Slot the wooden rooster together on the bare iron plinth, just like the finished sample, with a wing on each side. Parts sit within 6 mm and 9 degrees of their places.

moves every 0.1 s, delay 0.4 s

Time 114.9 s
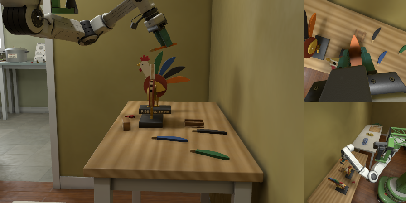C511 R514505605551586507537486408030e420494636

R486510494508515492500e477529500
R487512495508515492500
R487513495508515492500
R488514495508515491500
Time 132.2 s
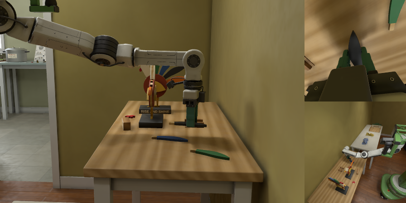C511 R536575541500600500467500405031e455510560

R480481492500507486500e472514541
R477482490500508484500
R475484489500509484500
R475484489501509484500
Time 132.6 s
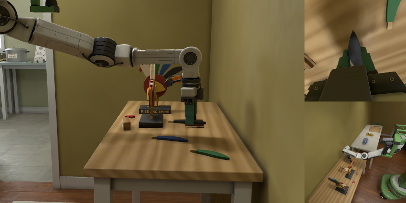C511 R533571540507600500464503407031e449513570

R474484490502509483500
R474484491503509483500
R473484493503508483500
R473485496503508483500e468509521
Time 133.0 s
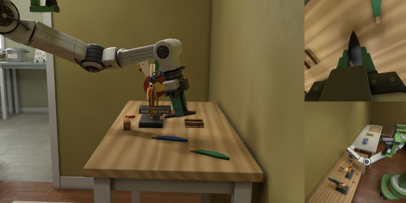C511 R523564536531595499455514412031e436521584

R473485499504508483500
R472485502505507483500
R472485505505507483500
R473486510506507483500
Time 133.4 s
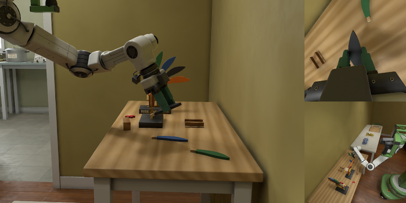C511 R512557533554584498450530419031e422526594

R474487513506506483500
R475489517506505483500
R477489520506505483500
R480490524507505483500
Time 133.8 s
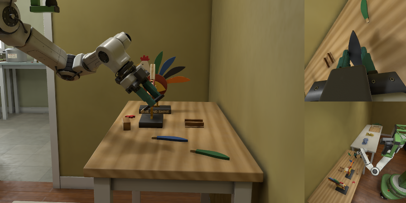C511 R500551535573568497451548427031e404530602

R483491527507504483500
R486493529507503483500
R488494531508503483500
R491494533508503482500
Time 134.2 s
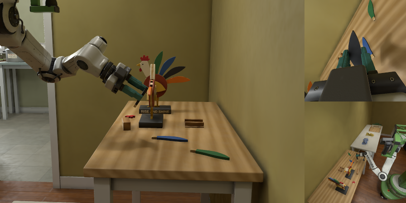C511 R490546542588548496461566436031e380531607

R494495534507502482500
R496496536507501483500
R498497539507501485500
R502499545505501490500
